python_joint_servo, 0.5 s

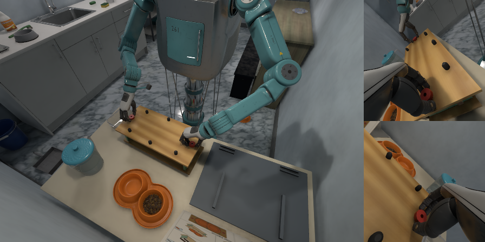R joints 25 28 -53 101 5 -68 52, 444 -129 146, 1 -1 -100, 100 9 1, 29, tips 14 23 125, 21 68 126, 3 66 126. L joints 37 47 -58 85 88 -52 -58, 422 228 144, -1 2 -100, -26 97 2, 28, tips 15 -25 124, 22 -67 125, 4 -69 125. Torso joints 460. Base. Camera 789 424 787, -54 -37 -76, -53 85 -3
right.servo_j([0.428, 0.486, -0.927, 1.770, 0.094, -1.189, 0.900])
right.gripper.move(0.029)
right.move_thumb(0.014, 0.023, 0.125)
right.move_index(0.021, 0.068, 0.126)
right.move_middle(0.003, 0.066, 0.126)
left.servo_j([0.647, 0.827, -1.009, 1.477, 1.531, -0.908, -1.016])
left.gripper.move(0.028)
left.move_thumb(0.015, -0.025, 0.124)
left.move_index(0.022, -0.067, 0.125)
left.move_middle(0.004, -0.069, 0.125)
torso.move(0.460)
base.move(0.000, 0.000, 0.000)

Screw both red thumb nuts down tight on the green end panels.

right.servo_j([0.765, 0.692, -1.239, 1.580, 1.061, -0.706, -0.208])
right.gripper.move(0.035)
right.move_thumb(0.015, 0.021, 0.124)
right.move_index(0.021, 0.071, 0.125)
right.move_middle(0.004, 0.071, 0.126)
left.servo_j([0.231, 0.742, -0.638, 1.825, 0.541, -0.902, 0.283])
left.gripper.move(0.034)
left.move_thumb(0.015, -0.022, 0.124)
left.move_index(0.021, -0.072, 0.125)
left.move_middle(0.004, -0.072, 0.125)
